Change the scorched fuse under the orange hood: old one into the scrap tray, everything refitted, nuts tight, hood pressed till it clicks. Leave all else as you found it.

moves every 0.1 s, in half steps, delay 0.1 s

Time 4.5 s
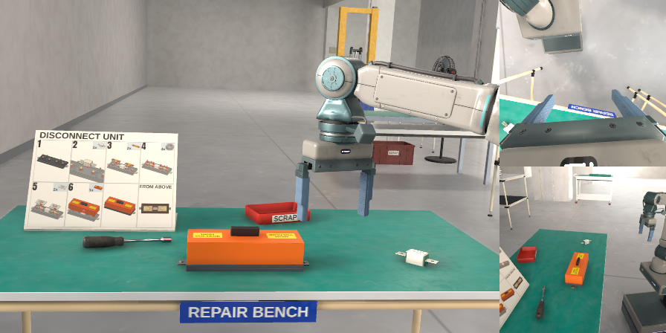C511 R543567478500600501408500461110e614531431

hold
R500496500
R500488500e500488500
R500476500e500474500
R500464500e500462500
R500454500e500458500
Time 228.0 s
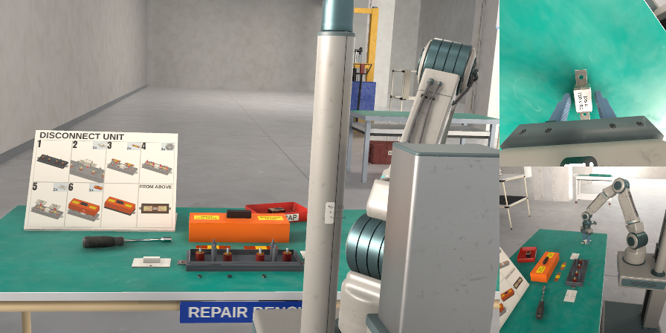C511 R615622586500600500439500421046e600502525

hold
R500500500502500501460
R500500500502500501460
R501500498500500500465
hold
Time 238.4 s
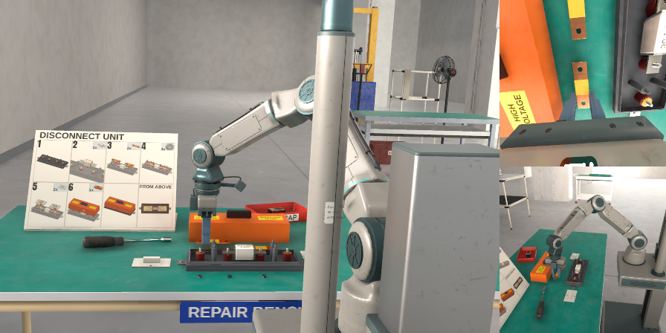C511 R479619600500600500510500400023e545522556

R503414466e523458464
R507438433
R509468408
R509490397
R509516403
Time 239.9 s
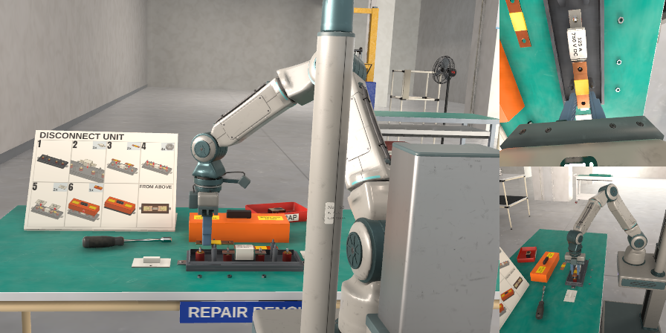C511 R482612571500600500510500400023e549507540

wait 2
R500504500499502502500
R499510502
R499516502
R500518500
R500516500
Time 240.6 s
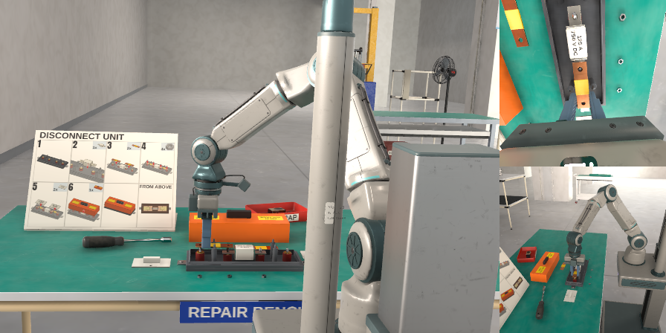C511 R482615572499600500509500400023e549508541

R500514500
R500510500
R500508500
hold
R500500500
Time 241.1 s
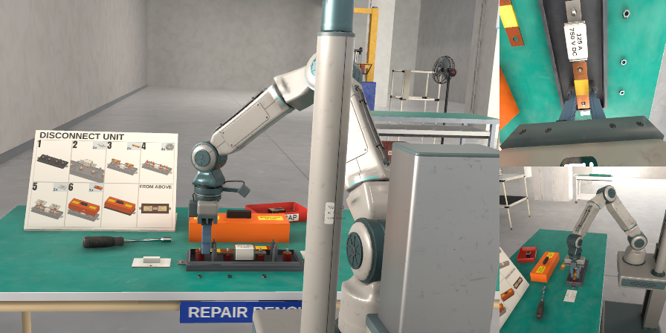C511 R482618572499600500509500400023e548509542

hold
hold
R500500500500500500510
R500500500500500500508
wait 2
R500494500
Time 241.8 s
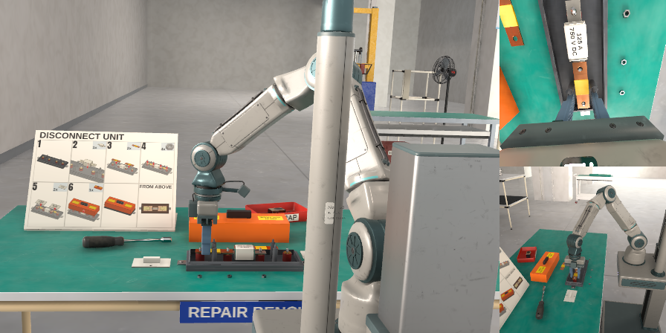C511 R482618572499600500509500400031e548509542

R500482500
R503466503
R509452508
R525454526
R550466553
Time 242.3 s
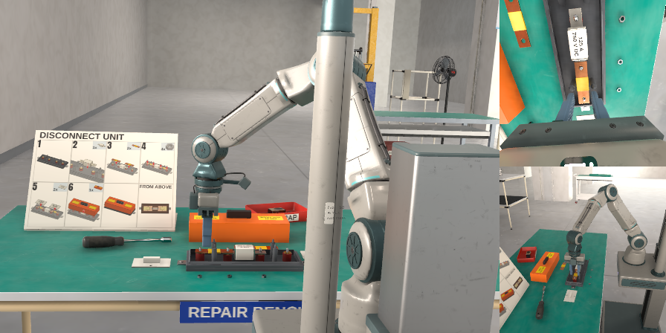C511 R482611572499600500509500400031e550507540

R568484571
R576494577
R577500579
R576502580
R571514574501498498500
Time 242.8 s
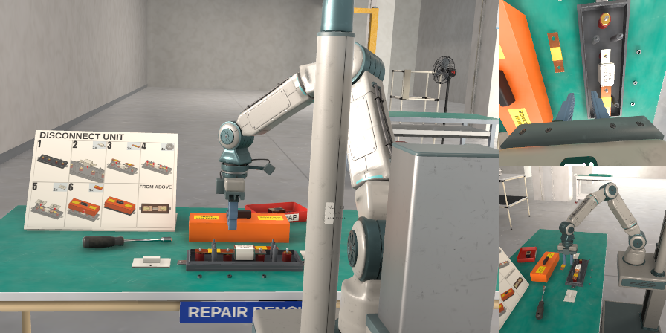C511 R499607589499600499509499400031e560506542

R559534560e530526536
R537550539e519528537
R519554518
R505542504
R500526500
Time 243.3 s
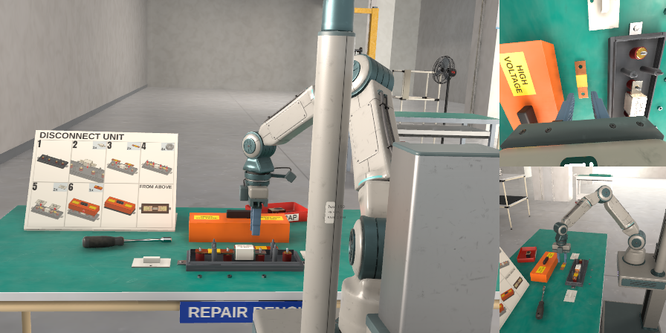C511 R512616602500600499510500400031e566512550

R500512500
R498506499
R498504499
R500502500
hold
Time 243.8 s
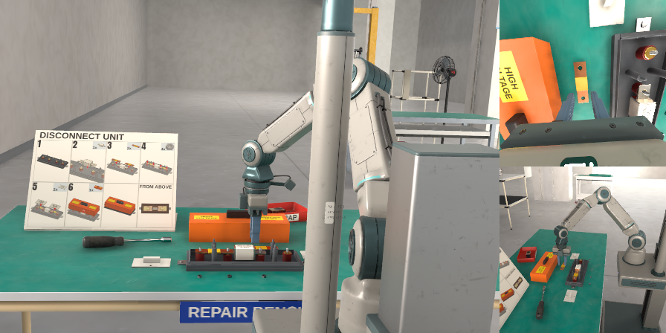C511 R511620602500600500510500400031e565514552

hold
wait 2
R500516500
R498530499
R497530500
R497516500
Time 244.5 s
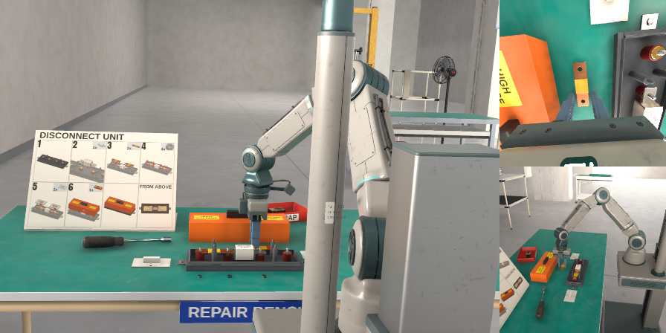C511 R511624602500600500510500400031e564515553

R500506500
R501504498
hold
R500500500500500500469
hold
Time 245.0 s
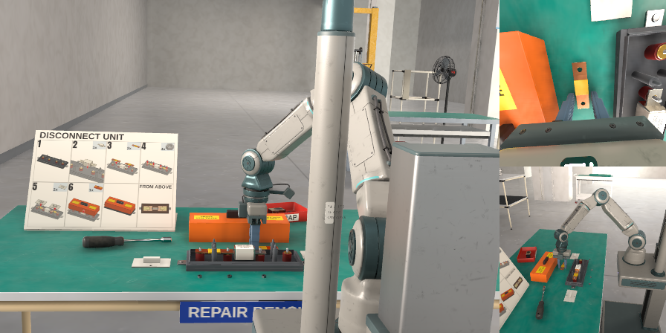C511 R511625602500600500510500400031e564516554

hold
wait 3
R500496500
R500488500
R502468501
R503446500
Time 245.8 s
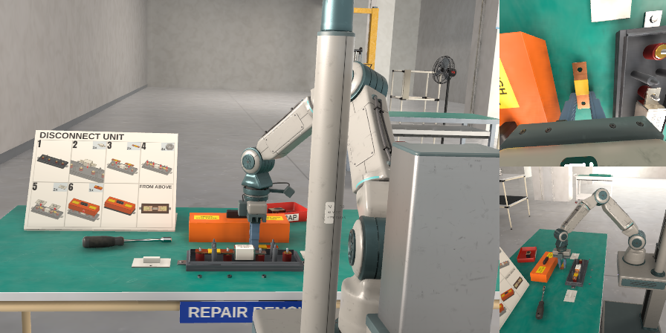C511 R511624602500600500510500400023e564516553

R501420498
R501406493
R507416467
R517440436
R523468412
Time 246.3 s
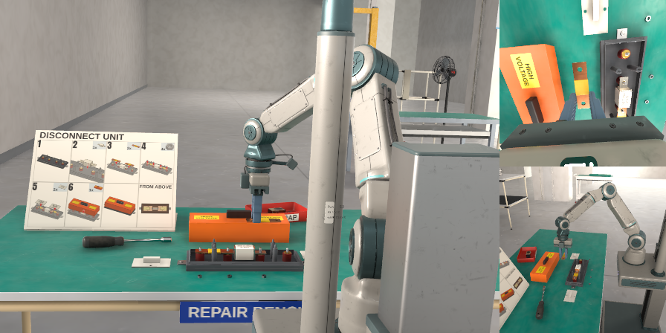C511 R512604598500600500510500400023e566507544

R525490403
R525516409
R521532423499502502500
R512542452
R506544481
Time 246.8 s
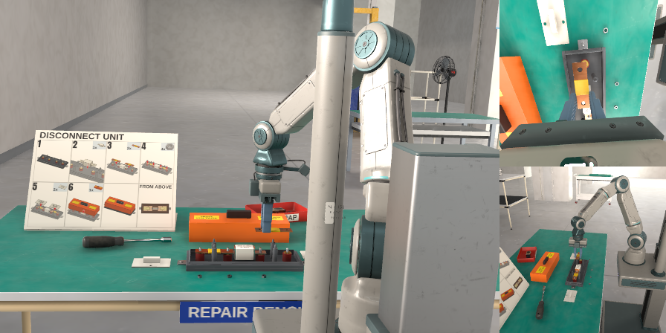C511 R518606576499600500509500400023e568496525

R500534497
R500520500
R500508500
R500504500
hold
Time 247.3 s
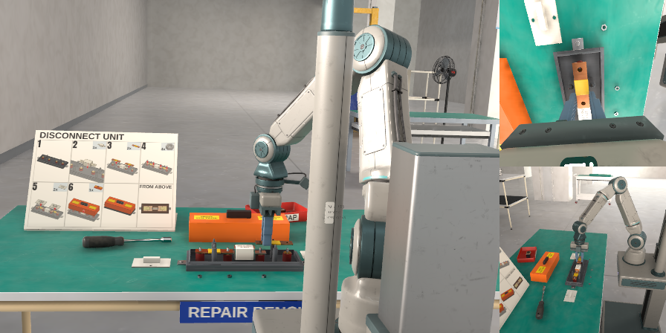C511 R518612575499600500509500400023e568498528

hold
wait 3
R502504501
R502510501501500498500
R500516500
R500518500
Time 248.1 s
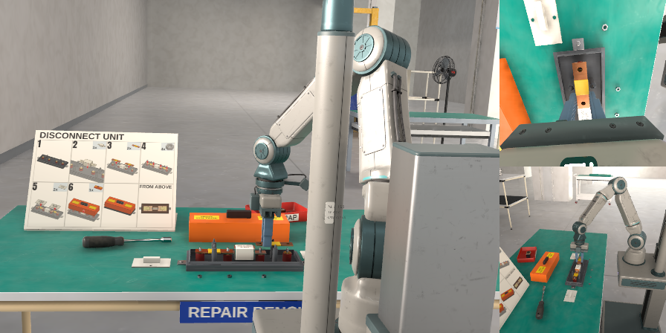C511 R518613575500600500509500400023e568498529

R501516498
R501512498
R500508500
R500508500
hold
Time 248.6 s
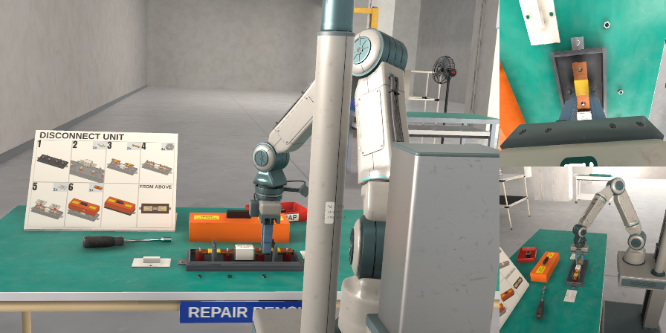C511 R518617575500600500509500400023e567499532

hold
hold
R502500501500500500510
R500500500498500499508
R500500500
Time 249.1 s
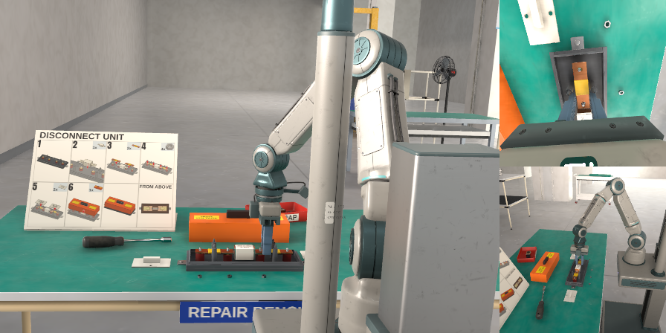C511 R518618575500600500509500400033e567500532

hold
R500494500
R500482500
R500478500e510494488
hold
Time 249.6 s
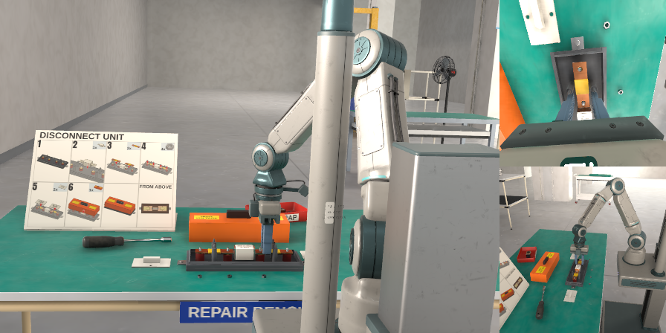C511 R518616575500600500509500400031e567499531

hold
hold
hold
R508476496502494501485
R522454493502486501500
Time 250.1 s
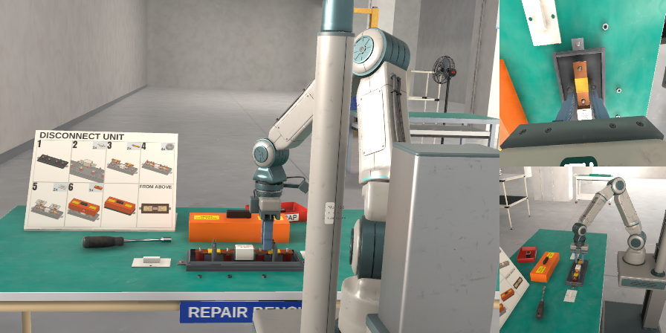C511 R519614575500600500509500400026e568499531

R554454480500466500500
R584474472500444500500
R604490467500432500500
R605500466500430500500
R592520468500438500500
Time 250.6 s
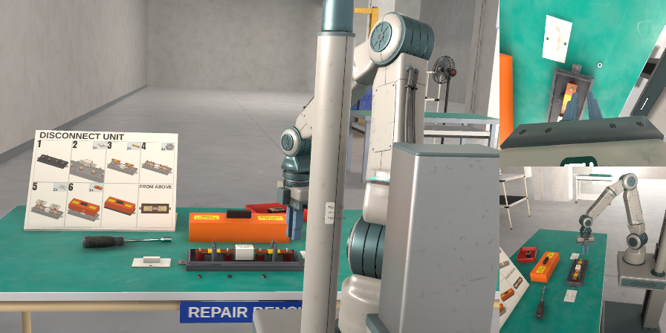C511 R537607568500600500549500413016e574492514

R576538475500448500500
R546548486500468500500
R518548494
R501536498
R498520499
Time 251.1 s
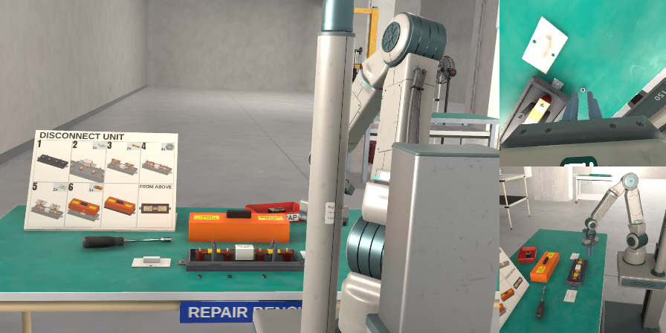C511 R550617564500600500573500432016e579492512

R500508500
R500504500
hold
R500500500
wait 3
R502518501
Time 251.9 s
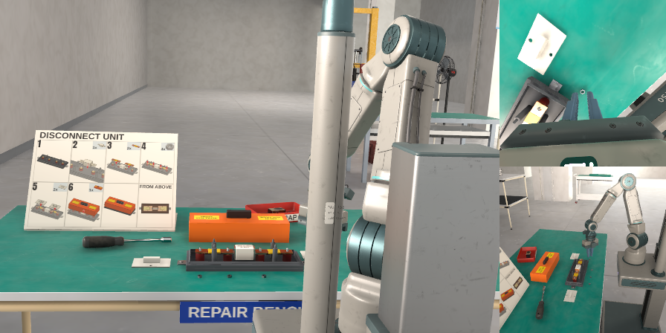C511 R550619564500600500573500432016e580493515

R502534501
R502532501
R500516500
R500506500
R500504500
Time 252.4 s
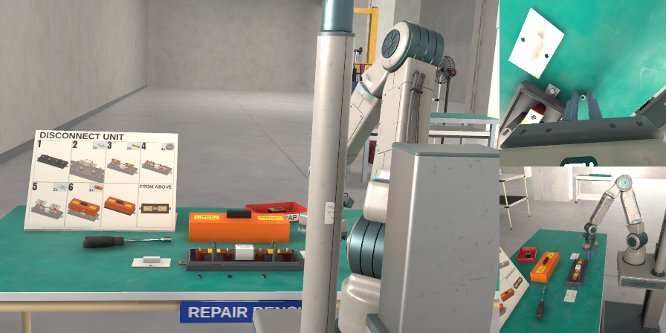C511 R550624564500600500573500432016e581496521

hold
hold
R500500500500500500484
hold
hold
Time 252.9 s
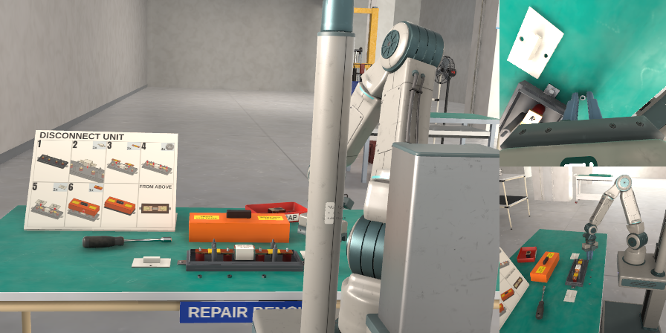C511 R550625564500600500573500432008e581496521

hold
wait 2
R500494500
R500486500
R500470500
R500452500500498500500
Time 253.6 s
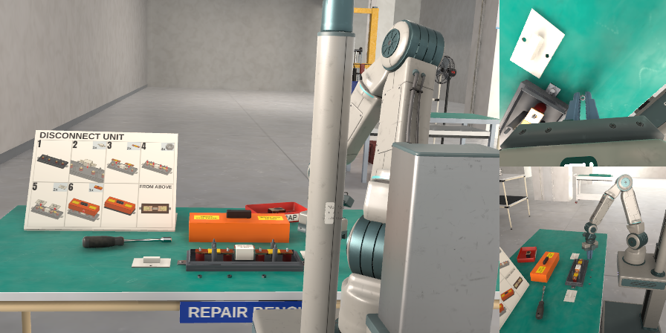C511 R550623564500600500573500432009e581495520

R493432505500490500500
R482422511500476500500
R458442525500444500500
R439470538500416500500
R433492545499406502500
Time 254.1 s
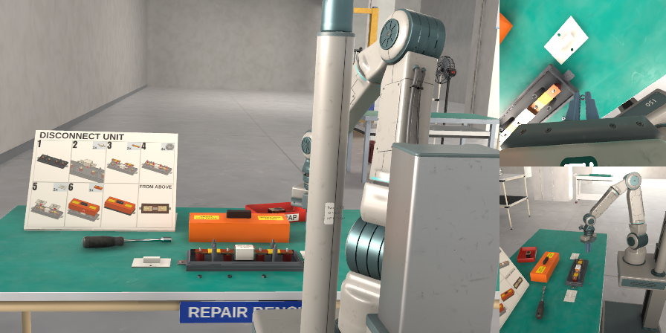C511 R544607567500600500589500455009e577491509

R438502542500412500500
R450510531502432501500
R466516521502454501500
R484516510500478500500
R495512503500492500500
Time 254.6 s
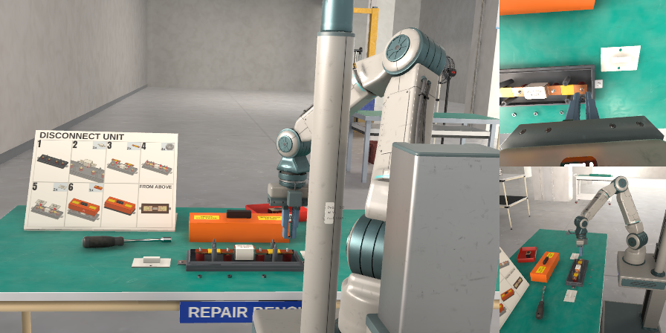C511 R532609576500600500599500516009e584499527

R498508499
R501506498
hold
hold
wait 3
R502508501
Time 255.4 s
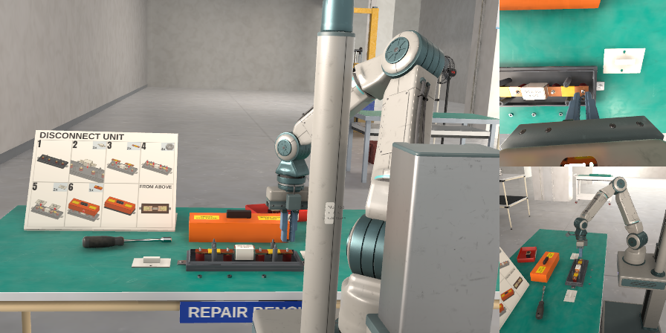C511 R532611576500600500599500517009e585500530

R500516503
R500518503
R500516500
R500512500
R500508500
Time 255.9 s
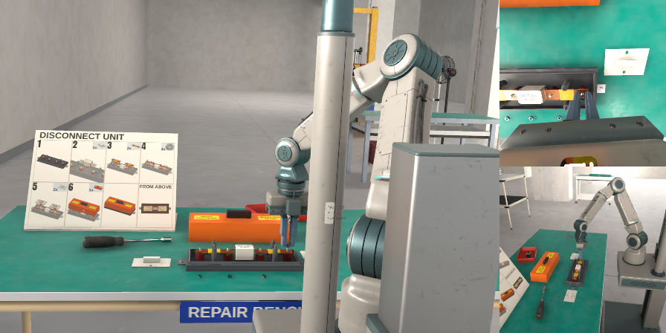C511 R532614576500600500599500517009e585501532

R500506500
R500506500
R502506501
hold
hold
R502502501500550500500
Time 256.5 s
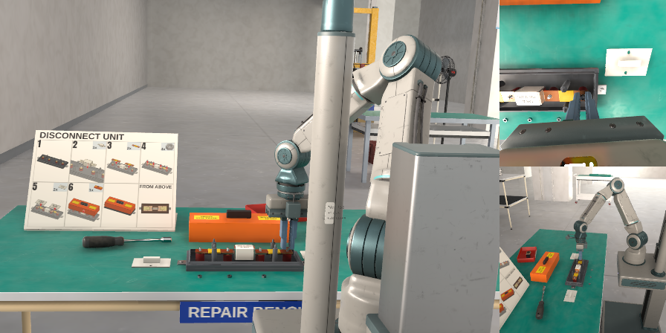C511 R532616576500600500599500517009e584502533

R502502501500598500500
R502502501501620498500
R500502500498620499500
R500502500498622499500
R500502500498622499500
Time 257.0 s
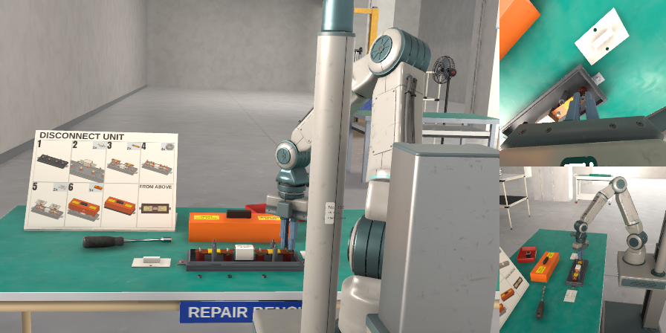C511 R532616576500600500583500444009e577499529

R500502500500622500500
R499502502500622500500
R499502502498622499500
R499502502498622499500
R497502503500622500500e481496494
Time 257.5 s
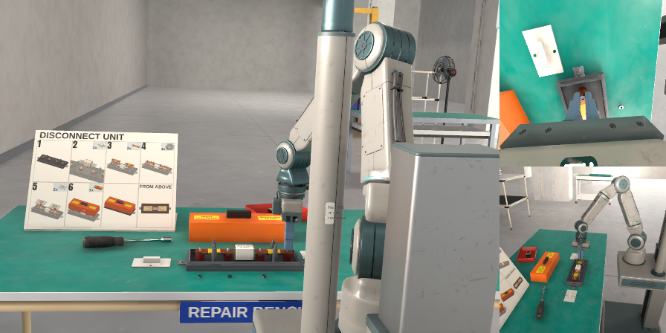C511 R532616576500600500488500401009e568496525

R497502503500622500500
R497502503500622500500
R499502504500622500500
R499502504500622500500
R499502504501622498500
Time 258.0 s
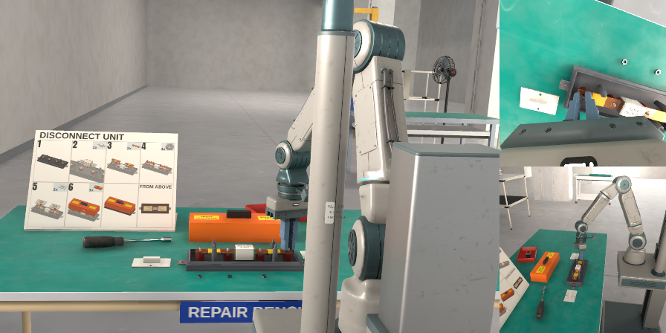C511 R532616575500600500406500465009e563495522

R499502504501622498500
R500502506500622500500
R500502506500622500500
R500502506500622500500
R502502504501622498500
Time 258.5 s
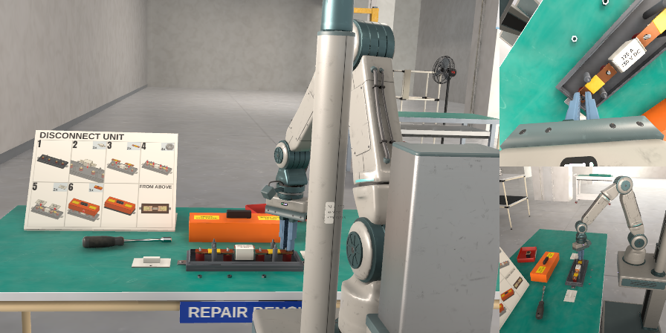C511 R531616576500600499425500567009e557495520

R502502504501622498500
R502502504501622498500
R502502504500614500500e490502499
R503502503500574500500
hold
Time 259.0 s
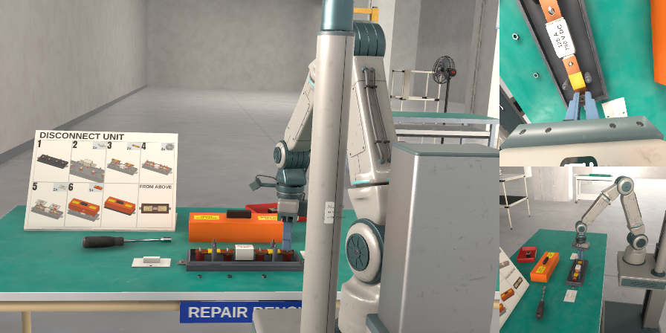C511 R531616576500600500523500597009e553495519

hold
hold
R503502503500500500510
R503502503500500500508
hold
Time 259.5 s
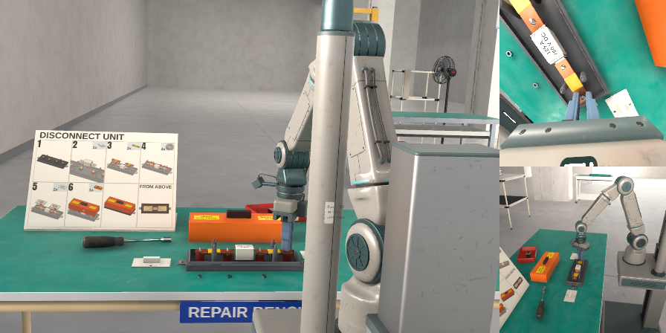C511 R531616576499600500535500594019e553495519

hold
R498498499501476498500
R498498499501430498500
R501498498500396500500
R503498500500384500500
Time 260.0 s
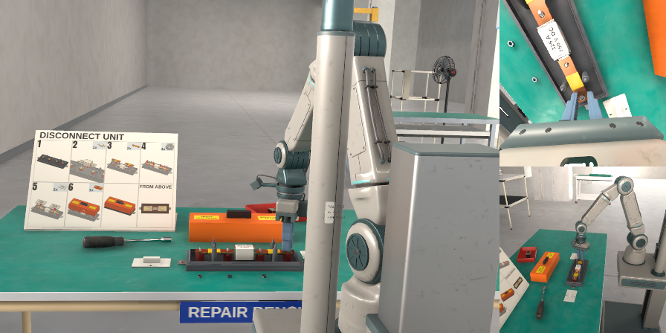C511 R531616576500600500514500599017e554495519

R500500500500384500500
R500500500500384500500
R500500500500384500500
R500500500500382500500
R500500500500382500500
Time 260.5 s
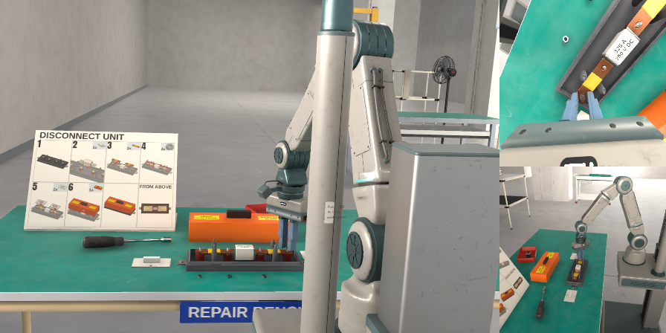C511 R532616576500600500421500561017e558495520

R500500500499384502500
R502500501500384500500
R500500500500384500500
R500500500500384500500
R500500500500384500500
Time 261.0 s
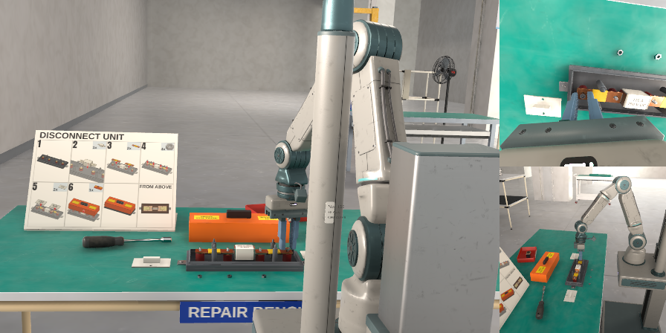C511 R531616576500600500408500461017e562495522

R500500500502382501500
R500500500502382501500
R503500500500384500500
R502500501500384500500e532508514
R500500500502384501500
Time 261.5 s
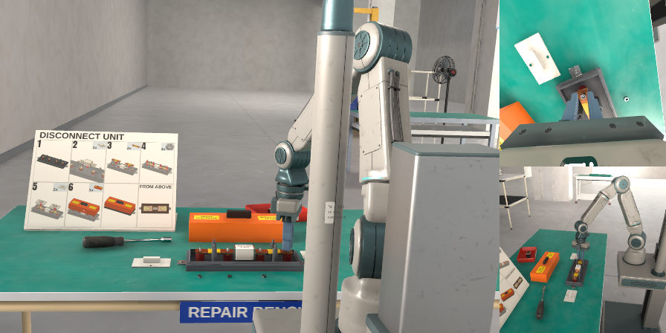C511 R532616576500600500489500401017e568496525

R500498500502384501500
R500498500500384500500
R500500500500384500500
R502500501502384501500
R501500498502382501500
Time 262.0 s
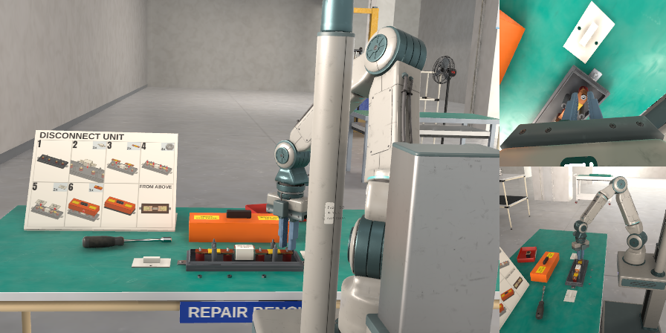C511 R532616576500600500581500441017e576498529

R500500500502398501500
R500500500500426500500
R500500500500456500483
hold
hold
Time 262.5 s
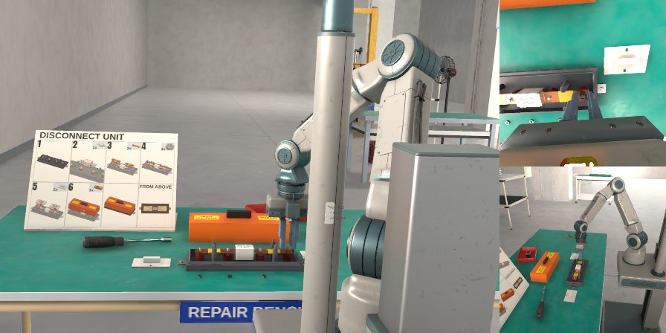C511 R532615576500600500599500515009e584502532

hold
hold
hold
R501502498500548500500
R501502498498596499500
R500502500498618499500
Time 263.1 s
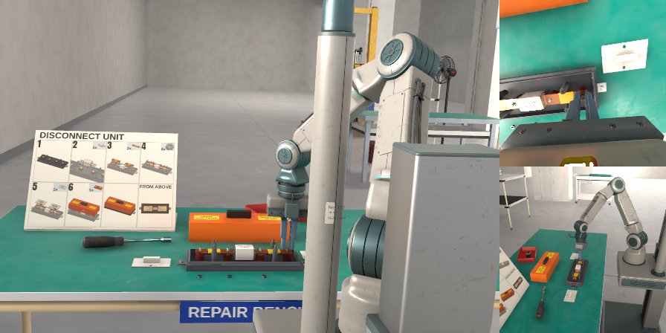C511 R532616576499600500600501494009e583501532

R500502500498620499500
R500502500498622499500
R498502499498622499500
R497502500500622500500
R497502500500620500500
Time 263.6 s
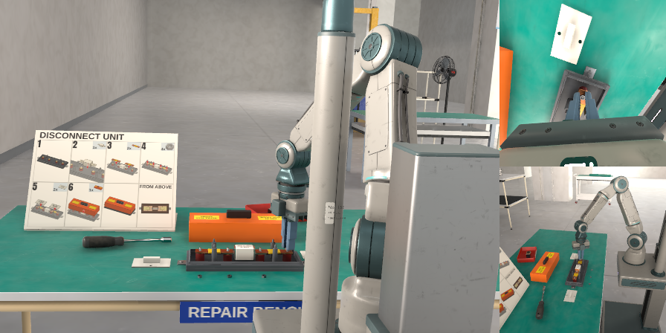C511 R532616576500600500541500409009e572497527

R496502502498620499500
R496502502498620499500
R497502503500622500500
R497502503502622501500
R496502505500620500500
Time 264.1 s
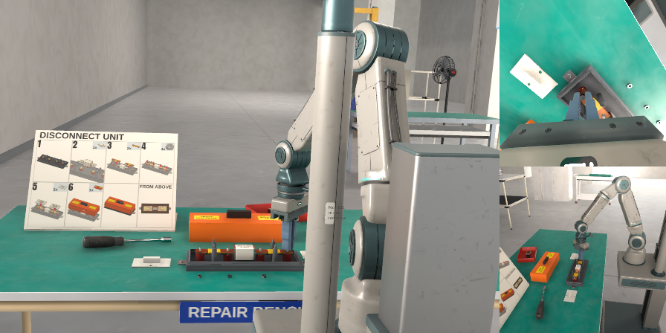C511 R532615576500600500438500422009e565496523

R496502505500620500500e486498498
R498502506500620500500
R498502506503620500500
R499502504501622498500
R499502504501622498500
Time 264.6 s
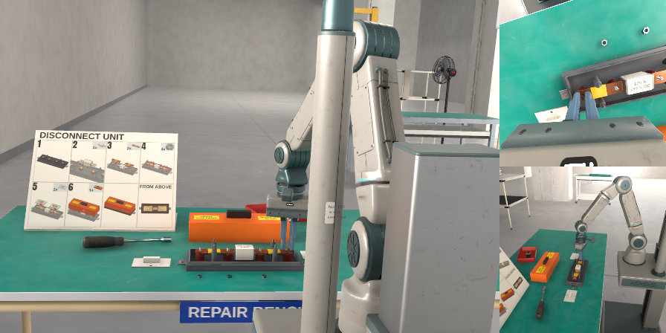C511 R532616576500600500402500518009e560495522

R499502504500620500500
R499502504502620501500
R500502503501622498500
R502502504501622498500
R500502503501620498500
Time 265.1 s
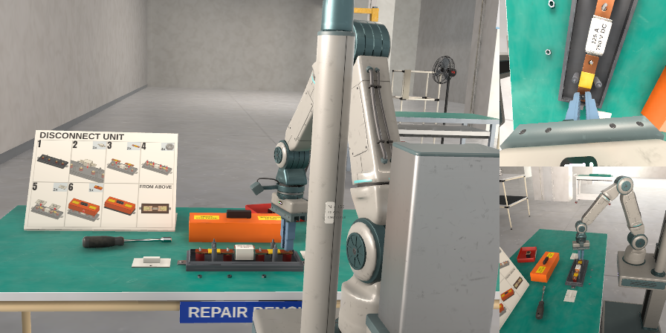C511 R531616576500600500471500596009e556495520

R502502501500612500500
R502502501500572500500
R502502501500528500500
hold
hold
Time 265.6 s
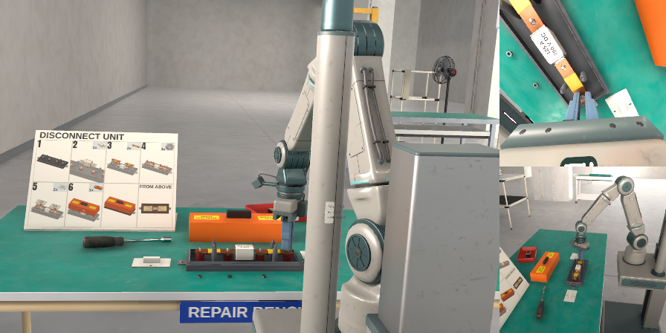C511 R531616576499600500535500594009e552495518

R502502501500500500510
R502502501500500500508
hold
hold
R500500500500474500500
